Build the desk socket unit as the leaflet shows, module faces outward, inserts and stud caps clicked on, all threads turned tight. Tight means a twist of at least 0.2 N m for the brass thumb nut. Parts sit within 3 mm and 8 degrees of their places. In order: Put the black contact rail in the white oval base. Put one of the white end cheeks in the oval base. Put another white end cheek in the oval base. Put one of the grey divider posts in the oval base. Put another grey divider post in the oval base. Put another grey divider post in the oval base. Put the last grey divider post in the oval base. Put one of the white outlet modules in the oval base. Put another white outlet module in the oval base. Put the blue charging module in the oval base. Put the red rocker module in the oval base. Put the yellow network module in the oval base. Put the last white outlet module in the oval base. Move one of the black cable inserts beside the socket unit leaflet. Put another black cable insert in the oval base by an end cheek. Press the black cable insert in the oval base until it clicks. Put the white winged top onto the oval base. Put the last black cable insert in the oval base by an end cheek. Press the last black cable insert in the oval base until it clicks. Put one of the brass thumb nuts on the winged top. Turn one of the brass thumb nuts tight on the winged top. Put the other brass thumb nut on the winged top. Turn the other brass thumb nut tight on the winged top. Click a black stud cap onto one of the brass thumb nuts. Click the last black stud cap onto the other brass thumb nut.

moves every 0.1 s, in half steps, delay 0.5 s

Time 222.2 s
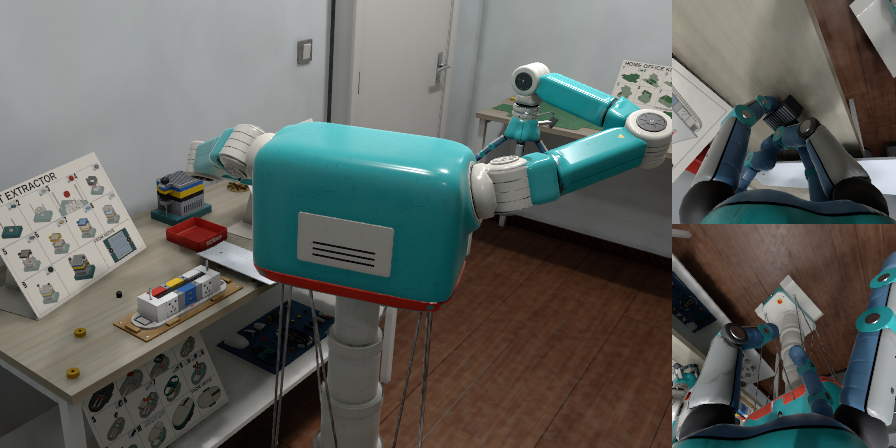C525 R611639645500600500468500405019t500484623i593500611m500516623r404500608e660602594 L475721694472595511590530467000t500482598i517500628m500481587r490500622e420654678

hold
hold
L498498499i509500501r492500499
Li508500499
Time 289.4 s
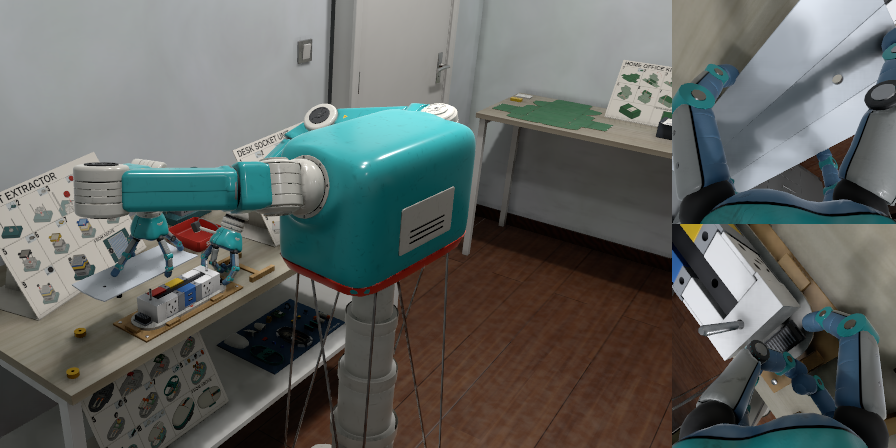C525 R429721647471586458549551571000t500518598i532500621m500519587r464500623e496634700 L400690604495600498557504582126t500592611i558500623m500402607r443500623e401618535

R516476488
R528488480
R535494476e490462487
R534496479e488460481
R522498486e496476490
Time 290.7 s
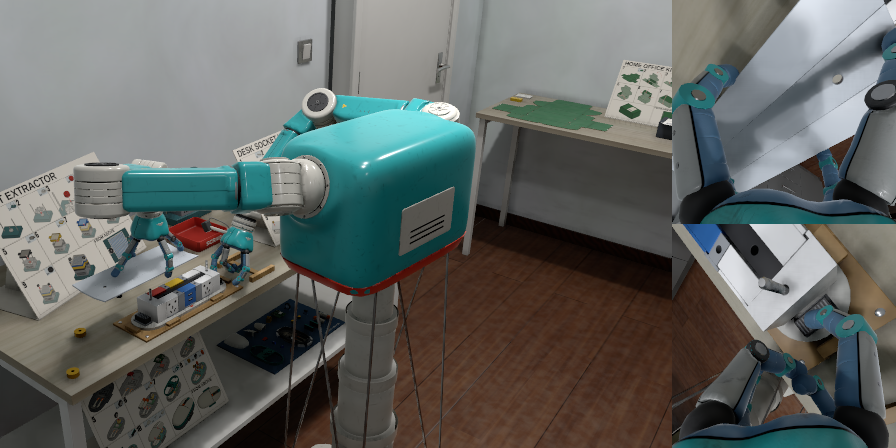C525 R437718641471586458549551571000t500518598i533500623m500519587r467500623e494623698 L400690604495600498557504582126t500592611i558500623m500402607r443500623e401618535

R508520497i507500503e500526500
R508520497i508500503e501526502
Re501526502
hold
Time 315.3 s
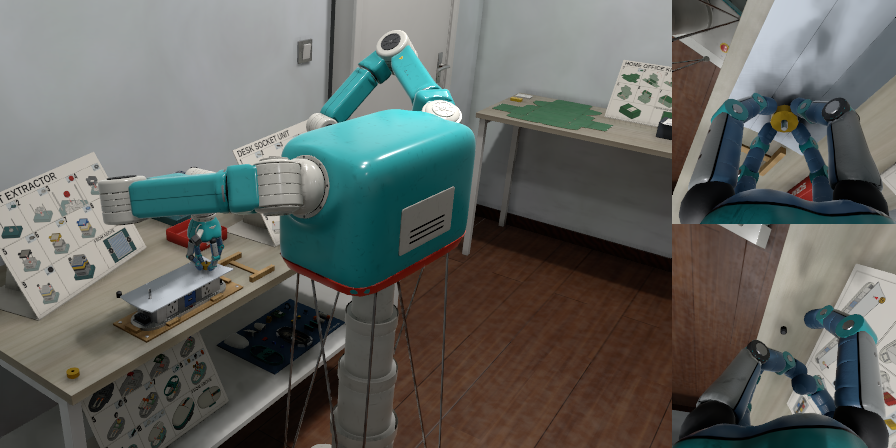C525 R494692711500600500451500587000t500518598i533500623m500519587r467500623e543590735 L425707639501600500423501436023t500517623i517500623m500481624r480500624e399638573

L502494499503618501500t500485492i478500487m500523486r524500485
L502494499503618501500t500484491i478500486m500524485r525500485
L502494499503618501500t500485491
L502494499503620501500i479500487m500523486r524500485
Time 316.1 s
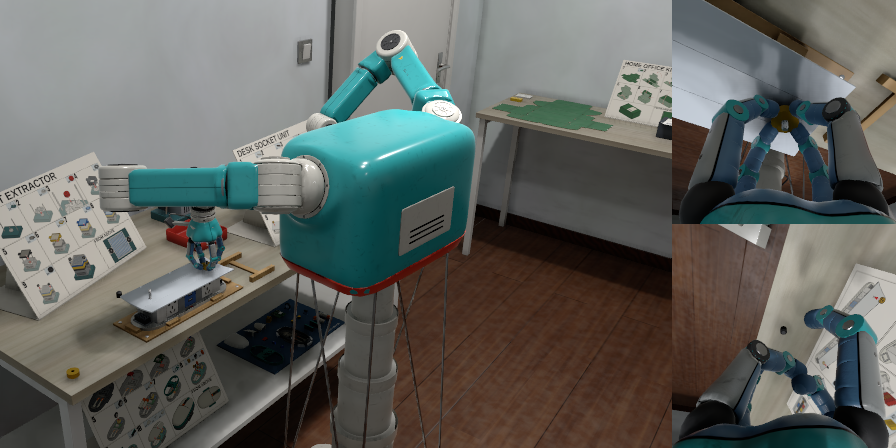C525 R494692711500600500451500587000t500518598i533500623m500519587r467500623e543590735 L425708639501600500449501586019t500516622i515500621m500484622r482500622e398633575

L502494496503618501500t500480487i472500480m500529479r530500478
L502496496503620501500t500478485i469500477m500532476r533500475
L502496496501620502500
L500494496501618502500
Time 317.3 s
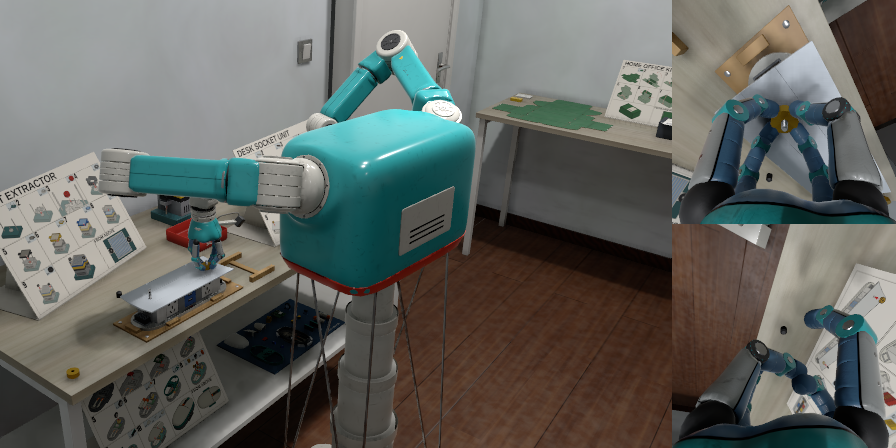C525 R494692711500600500451500587000t500518598i533500623m500519587r467500623e543590735 L425708640502600500585499447019t500516621i515500621m500484622r483500622e398626578

L500494496501568502500t500478485i469501477r533501475
L501494497500526500500
hold
hold
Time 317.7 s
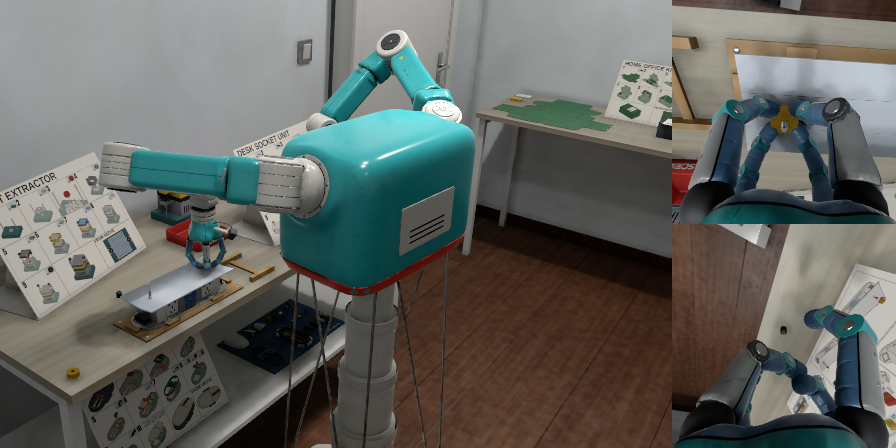C525 R494692711500600500451500587000t500518598i533500623m500519587r467500623e543590735 L425708640502600500512500401019t500516621i515500621m500484622r483500622e398623579

Lt500483490i475501484m500526484r526501483
L499494498500494500500t500494497i491500496m500510496r510500496
L501494497500486500500t500501500i501500500m500499500r499500500
L501494497500474500500t500502500i502500500m500498500r498500500
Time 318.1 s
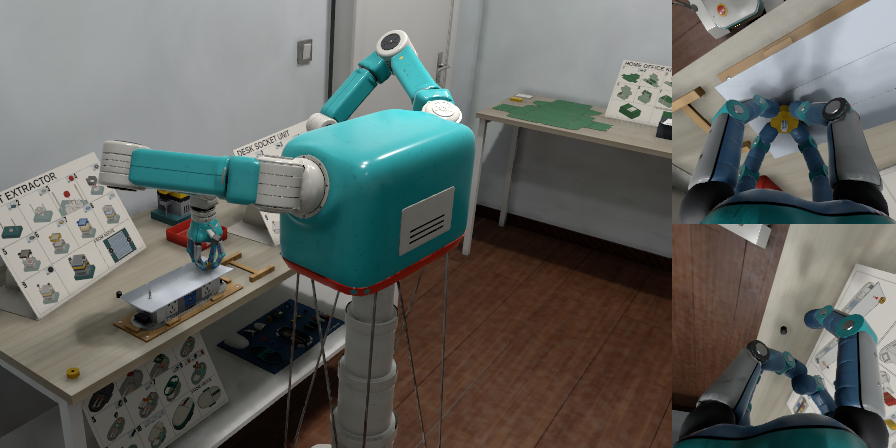C525 R494692711500600500451500587000t500518598i533500623m500519587r467500623e543590735 L425708639502600500470501405019t500516621i515500621m500484622r483500622e399623580

L501496497498438501500t500503499i503500499m500498499r498500499
L501496497498402501500m500499499r498500499e500500500
L501498497497384499500t500501500m500499499
L501498497497382499500
L502498499498382501500
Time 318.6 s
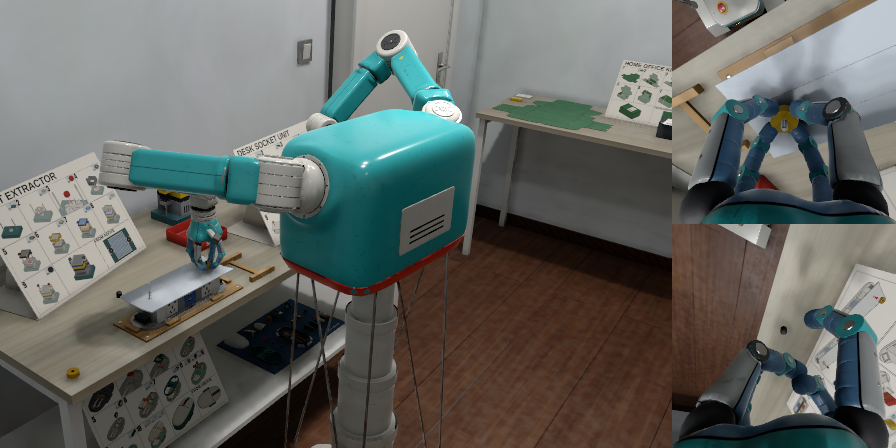C525 R494692711500600500451500587000t500518598i533500623m500519587r467500623e543590735 L425707640502600500475501403021t500517622i516500622m500482623r482500623e399623580

L502498499498380501500
L502496499498380501500i499500500
L502496499498382501500e499506494
L502498499500382500500
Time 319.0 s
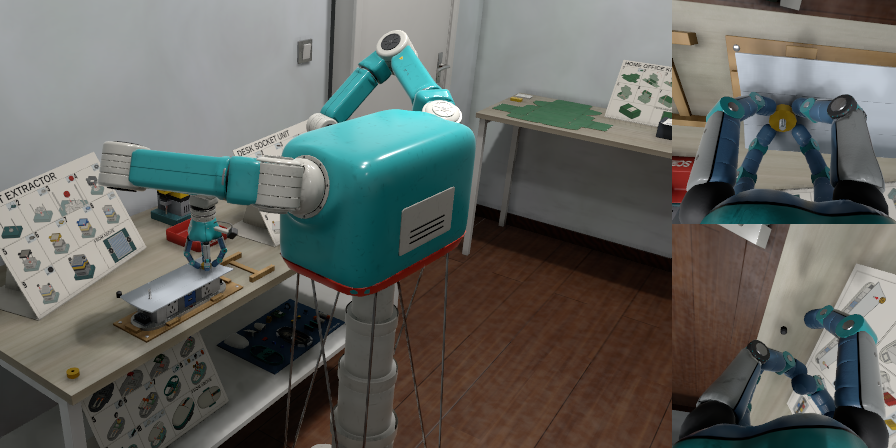C525 R494692711500600500451500587000t500518598i533500623m500519587r467500623e543590735 L425707639501600500537499407027t500519621i519500621m500479622r479500622e398623579

L502498499499382498500
L501498497497380499500e500508496
L501498497497380499500
L502496499498382501500i498500500
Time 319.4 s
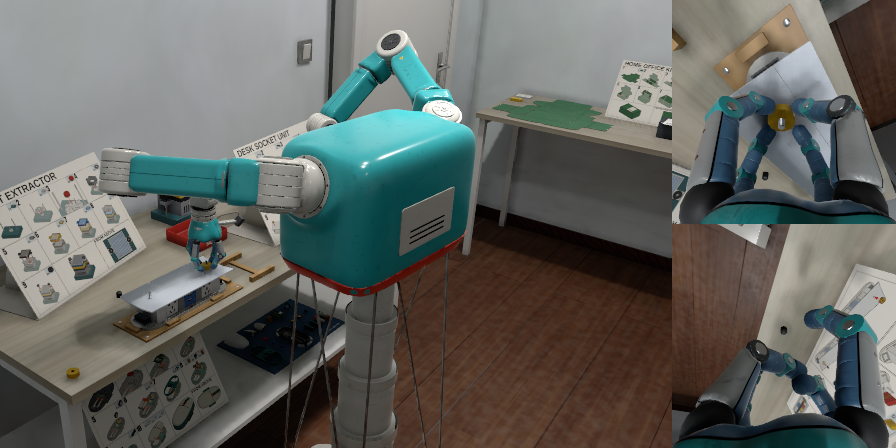C525 R494692711500600500451500587000t500518598i533500623m500519587r467500623e543590735 L425707639501600500596499470027t500519621i520500622m500479622r479500622e398626578

L501498497498382501500
L502498499498380501500
L502498499497380499500i498500499e500508496
L502496499497382499500i498500499
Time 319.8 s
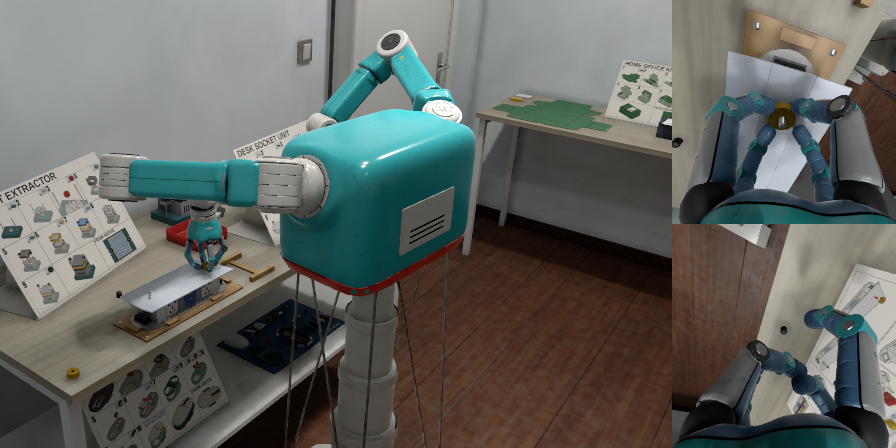C525 R494692711500600500451500587000t500518598i533500623m500519587r467500623e543590735 L425707639502600500583499555027t500519621i520500622m500479622r479500622e398628577

L501496497498382501500
L502498496498382501500
L502498499497380499500i500500499
L502498499497380499500t500498499i501500500e501510497
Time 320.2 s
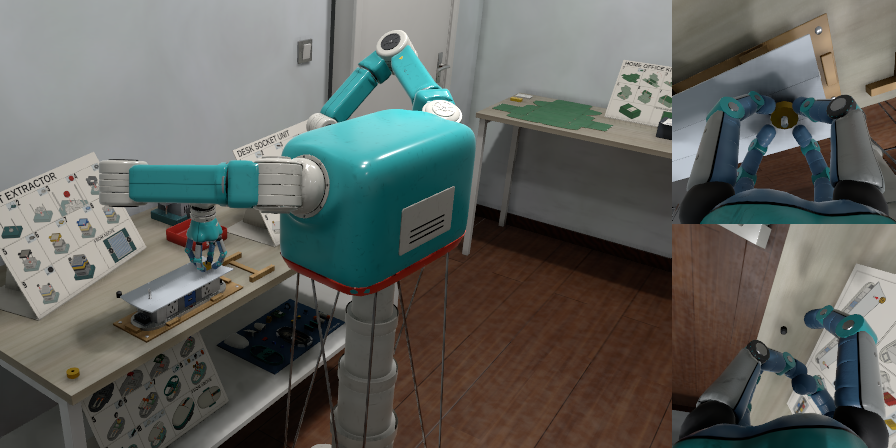C525 R494692711500600500452500587000t500518598i533500623m500519587r467500623e543590735 L425707639501600500510500600028t500520622i520500622m500479622r479500622e398631576

L502496499498382501500
L502496499498382501500
L502498499497380499500
L502498499497380499500
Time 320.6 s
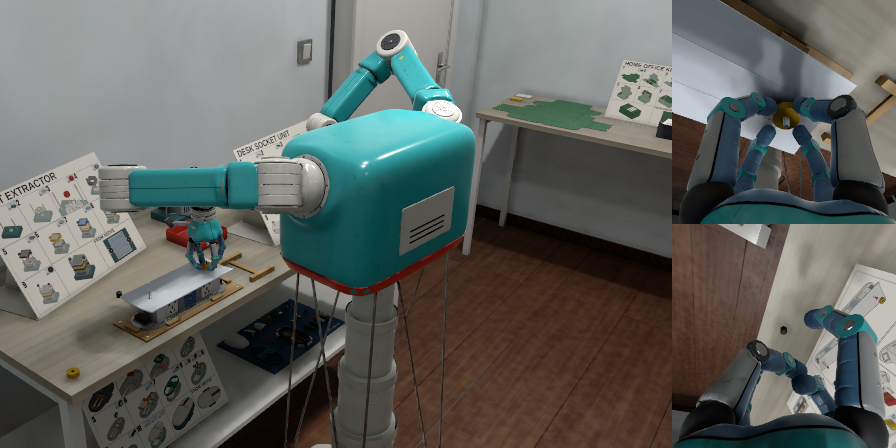C525 R494692711500600500451500587000t500518598i533500623m500519587r467500623e543590735 L425707639501600500429501571028t500521622i518500621m500479622r479500622e398633575

L502498499498390501500e501512494
L502496499500432500500t500501500
L502496499500476500500r501500500
L502498499
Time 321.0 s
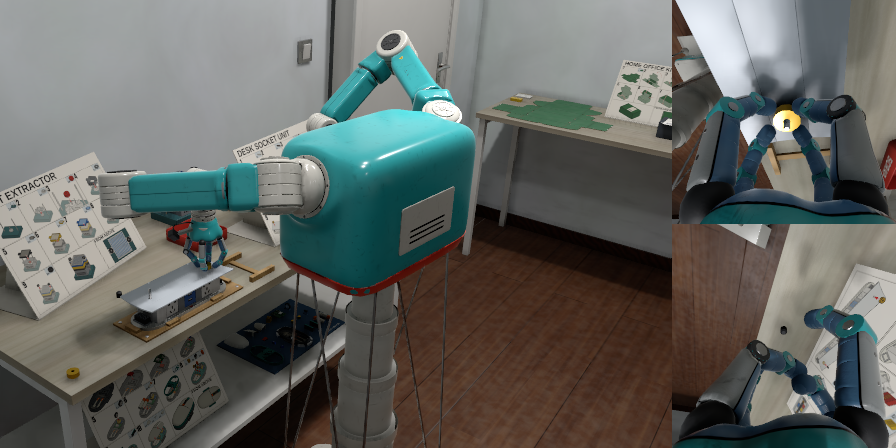C525 R494692711500600500451500587000t500518598i533500623m500519587r467500623e543590735 L425707639501600500401501490027t500519621i519500621m500479622r478500622e399636574

L502498499500500500500
Lt500500502i500500502m500501501r501500501
Li499500502r502500501
L502498499500504500500t500499502m500502502r503500501
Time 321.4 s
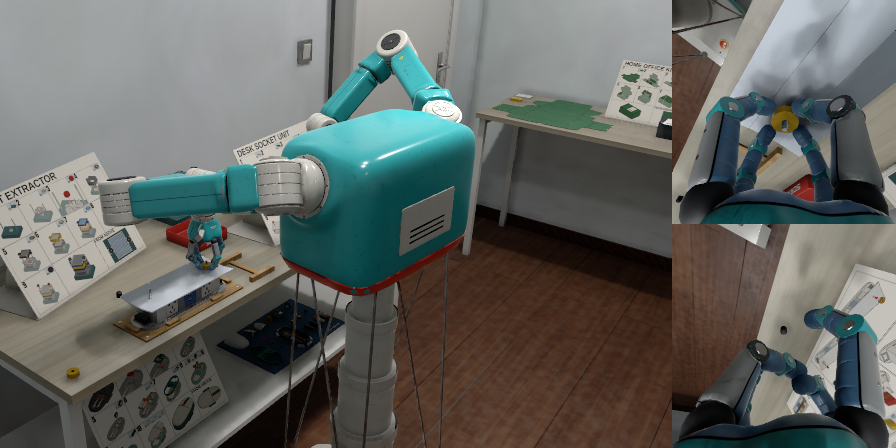C525 R494692711500600500451500587000t500518598i533500623m500519587r467500623e543590735 L425707639501600500433501426027t500519621i519500621m500479622r478500622e399639573

L502498499500512500500t500496500i496500500m500503500r499500500
L502498499500526500500t500496500i497500500m500504500
L502498499502562499500t500494497i491500496m500509496r510500496
L502496499503598501500t500488493i482500489m500519489r522500489
L500496500503616501500t500488493i482500489m500519489r522500489
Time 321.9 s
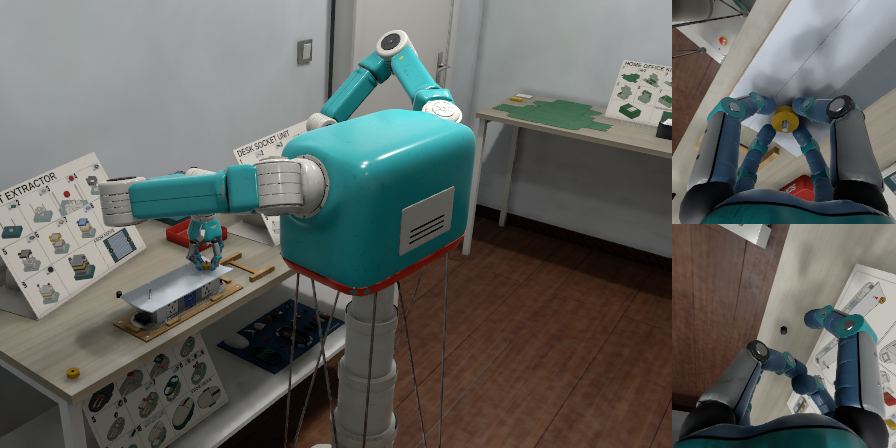C525 R494692711500600500451500587000t500518598i533500623m500519587r467500623e543590735 L425707639502600500435501424027t500520623i519500623m500479622r479500623e399639573

L502496499503618501500i484500491e498480508
L503494501503618501500t500487493i483500490m500519489r523500488
L503494501503620501500t500486492m500520488r524500487
L503494501503620501500i482500489
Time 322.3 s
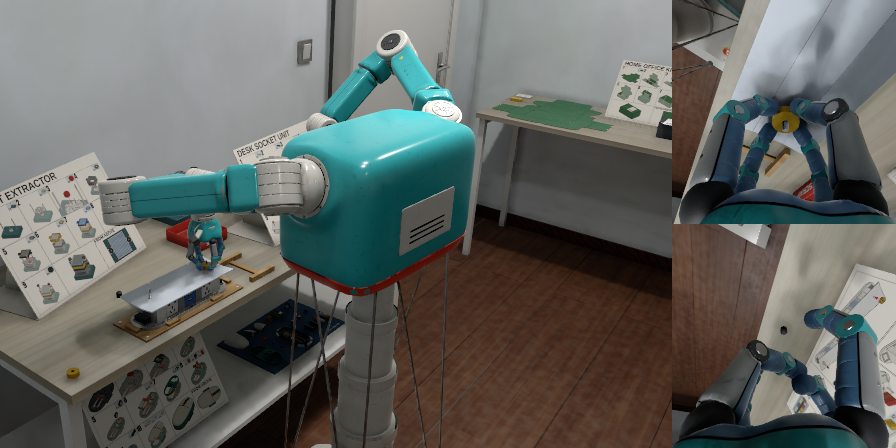C525 R494692711500600500451500587000t500518598i533500623m500519587r467500623e543590735 L425707639502600500418501442022t500517623i515500623m500482623r479500623e399638573

L503494498502618499500t500484490i479500487m500523486r527500484
L503494498502618499500t500482489i477500485m500526484r530500482
L503496498503620501500t500480487i474500482m500528481r532500479e499482506
L505496497503620501500r533500478
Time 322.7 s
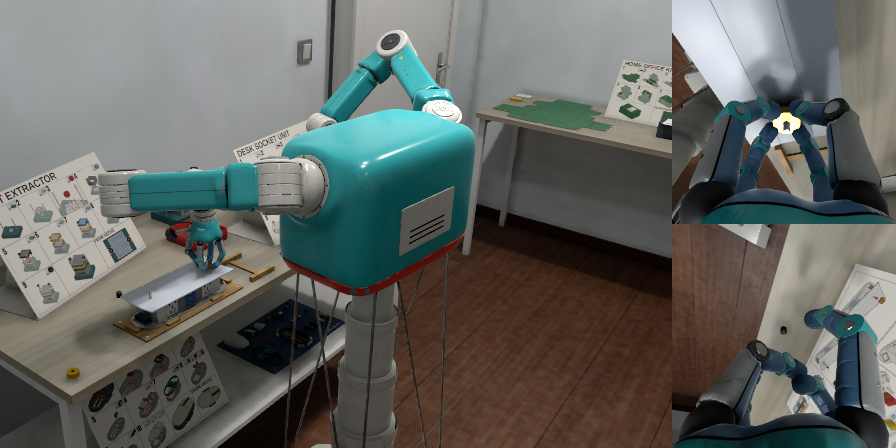C525 R494692711500600500451500587000t500518598i533500623m500519587r467500623e543590735 L425708639501600500403501525019t500516622i513500621m500484622r480500622e398635574

L505496497502618499500
L504496495500618500500
L503496493500620500500
L503498493500620500500
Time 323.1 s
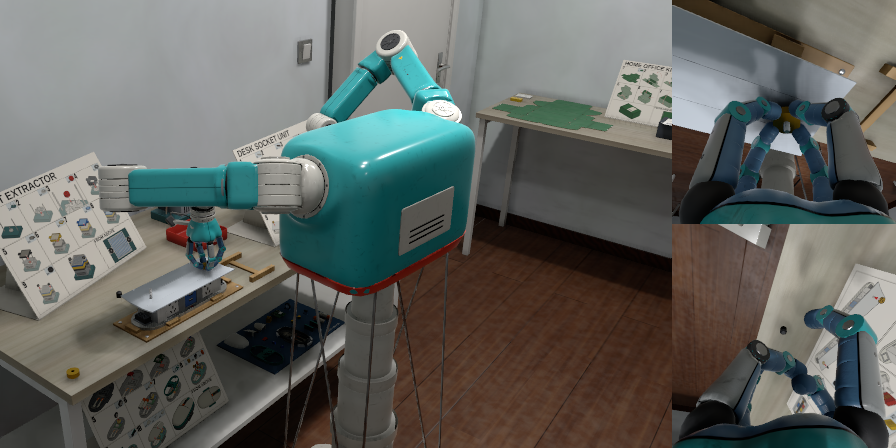C525 R494692711500600500451500587000t500518598i533500623m500519587r467500623e543590735 L425707639502600500458501591018t500516622i513500621m500484621r480500622e398632575

L503498493502618499500e499486503
L502498492503618501500i475501483r533501478
L500498493503618501500
L499498491500620500500
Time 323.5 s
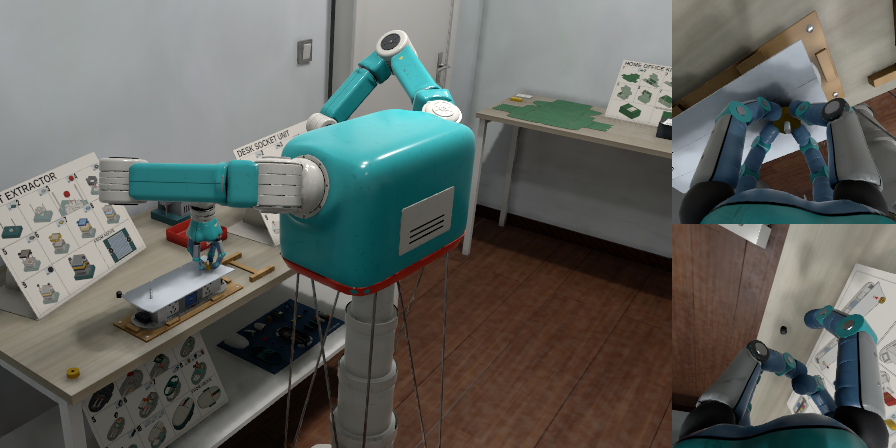C525 R494692711500600500451500587000t500518598i533500623m500519587r467500623e543590735 L425707640501600500544499590018t500516622i512500621m500484621r480500622e398629577

L497498492500620500500
L496496490501618502500
L496496490501618502500i475501482m499527482r532501478e500486500
L497496492500618500500i475501482m499527482r532501478e500484504
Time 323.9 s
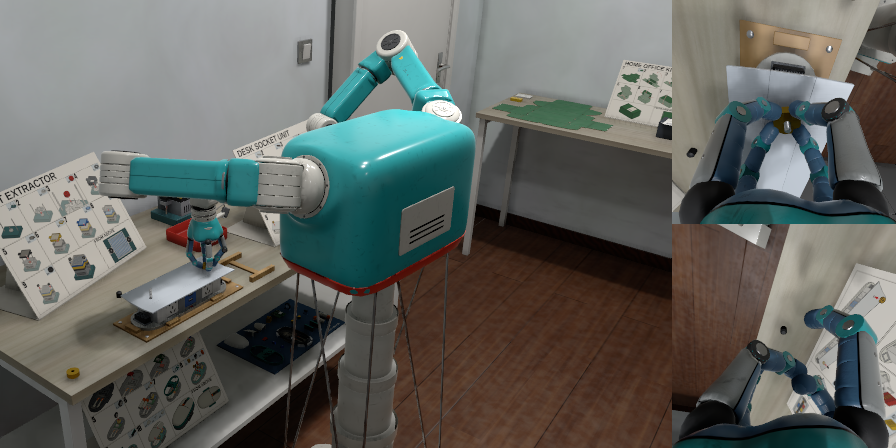C525 R494692711500600500451500587000t500518598i533500623m500519587r467500623e543590735 L426707640501600501597498523018t500516622i512500621m500484621r481500622e398627578

L497498492500618500500i475501482r532501478e500486504
L497498492501620502500i475501483m499527482r532501478
L496496493501610502500i475501483m499527482r532501478
L497496495500568500500t500481488i475502483m499527482r532501478
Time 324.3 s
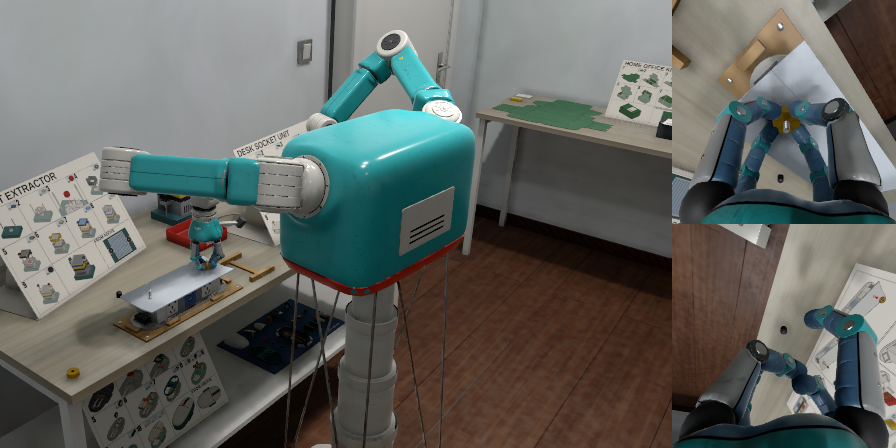C525 R494692711500600500451500587000t500518598i533500623m500519587r467500623e543590735 L426707640502600501579499439018t500515622i513500621m500484621r481500622e398625579

L497494495500526500500i475502483m499528482r532501478
L498494497i476502483m499527482r532502478
Li476502483m499528481r532502478
Lt500485492i481501488m499522487r526501485
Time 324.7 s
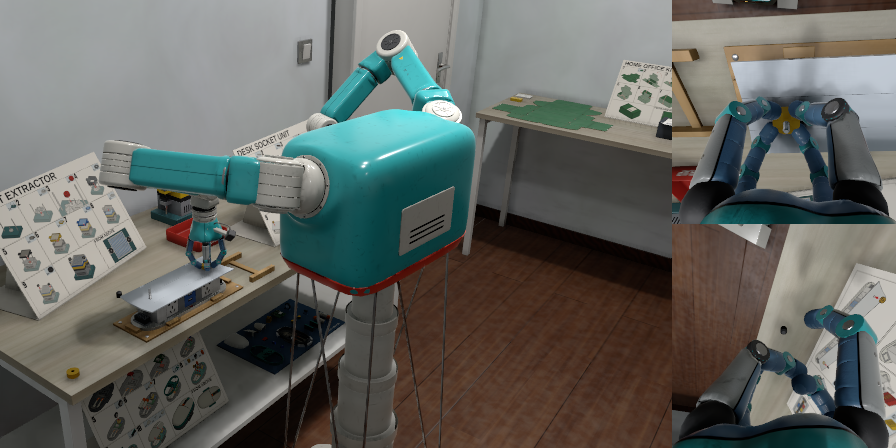C525 R494692711500600500451500587000t500518598i533500623m500519587r467500623e543590735 L426708640501600500502500400018t500515621i513500621m500484622r481500622e399623580

Lt500495498i493501497m500508497r510501496
L498496497500494500500t500501500i501500500m500499500r499500500
L498496497500486500500t500502500i502500500m500498500r498500500
L498496497498472501500t500503500i503500500m500497500r497500500
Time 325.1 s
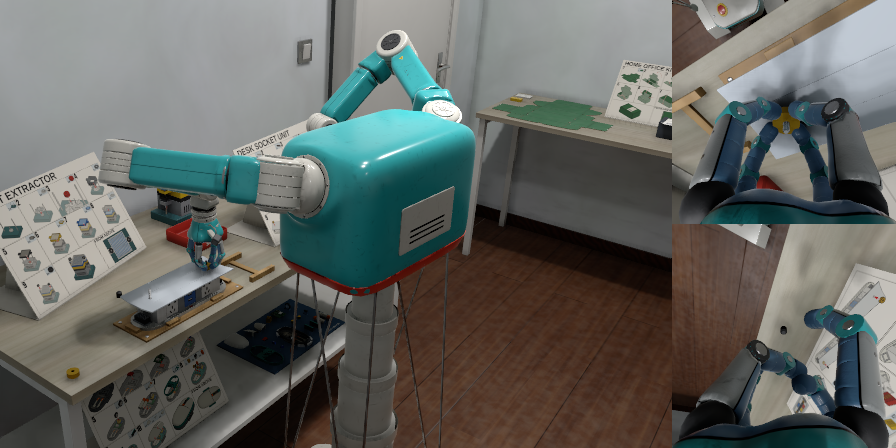C525 R494692711500600500451500587000t500518598i533500623m500519587r467500623e543590735 L426708639502600500471501404018t500515621i513500621m500484622r481500622e399622580

L498496497498436501500m500498499
L499498498497402499500t500502500i501500499
L501498497497386499500r501500500
L502498499498382501500e500504500
L502498499498382501500
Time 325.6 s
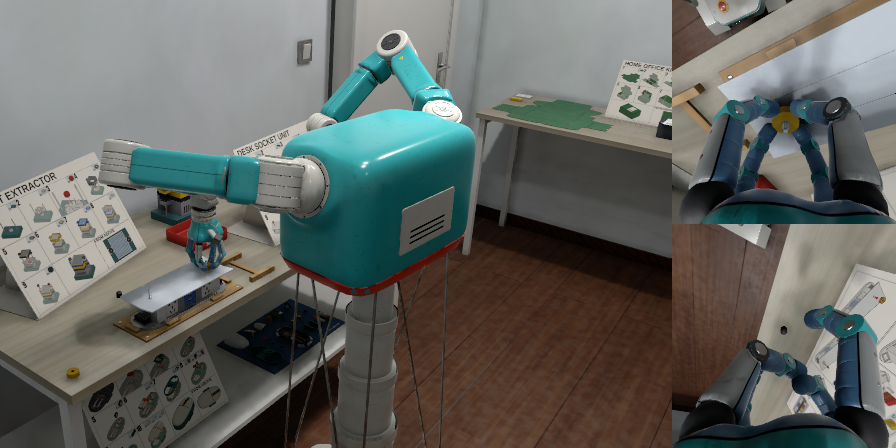C525 R494692711500600500451500587000t500518598i533500623m500520587r467500623e543590735 L426707639502600500477501403024t500517622i515500622m500480623r478500623e399622580

L500496500498382501500m500502500
L499498498497380499500
L499498498499380498500i498500499
L501498497498380501500i497500499
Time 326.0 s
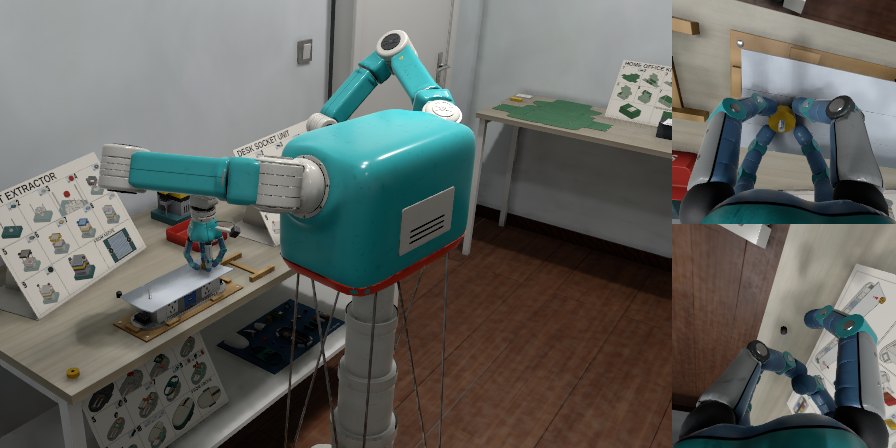C525 R494692711500600500451500587000t500518598i533500623m500519587r467500623e543590735 L425707639502600500547499412028t500520622i518500622m500478622r477500623e398624579

L501496497498382501500e500508496
L501498497497382499500i496500499
L501498497497382499500i495500498m500499500
L502498496498382501500i495500498
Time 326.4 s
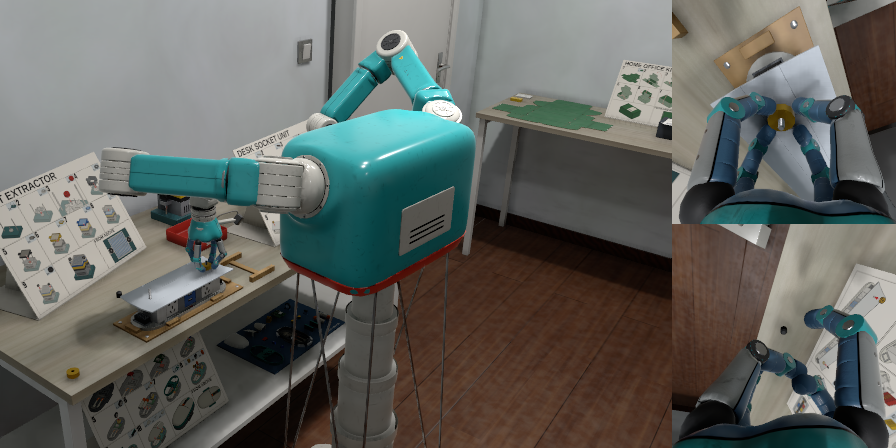C525 R494692711500600500451500587000t500518598i533500623m500519587r467500623e543590735 L425707639502600500598498481027t500520622i519500622m500479622r478500623e398626578

L503498498498382501500i494500498e500506496
L502498499498380501500
L502496499497380499500t500499499i495500498
L503498498497382499500
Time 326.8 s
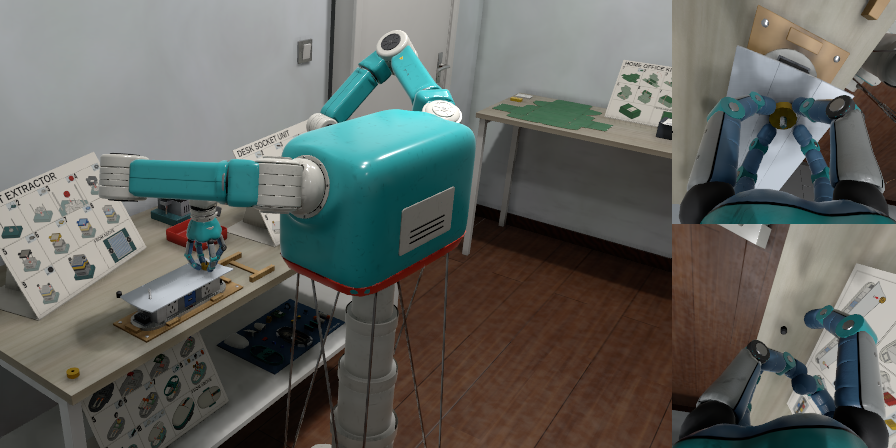C525 R494692711500600500451500587000t500518598i533500623m500519587r467500623e543590735 L425707639502600500577499564027t500520622i519500622m500480622r478500623e398628577

L503498498498382501500
L502496499498382501500e501508497
L502496499500382500500
L503496501498382501500i497500499
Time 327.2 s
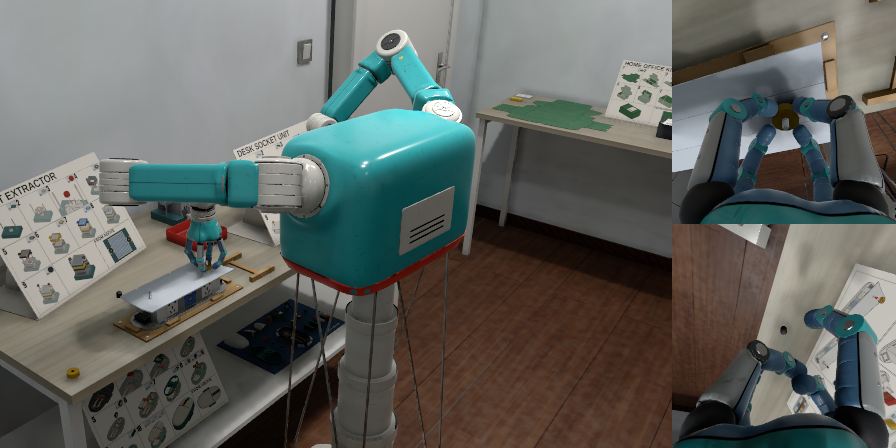C525 R494692711500600500451500587000t500518598i533500623m500519587r467500623e543590735 L425707639501600500499500600028t500520622i517500621m500479622r478500623e398630576

L503498501497380499500
L501498502499380498500
L503498501498382501500i498500499e501510497
L502496499498382501500
